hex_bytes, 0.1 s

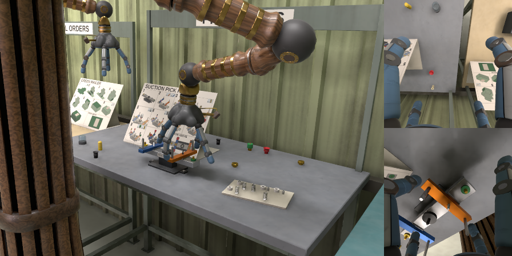R -23 419 1227, -8 100 6, -63 0 -78, 149, tips 0 -84 179, 129 0 171, 0 84 179, -119 0 175. L -416 189 1733, 0 100 0, -99 0 -14, 195, tips 0 110 179, 110 0 179, 0 -109 179, -110 0 179. Base. Camera 507, 1 26 96, 100 -3 0

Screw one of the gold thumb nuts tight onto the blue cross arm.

7EC7F773F80080080031580080080082D8007DC8007F48007CB8007DB800800800800800800000800800800800800800800800800800800800800800800
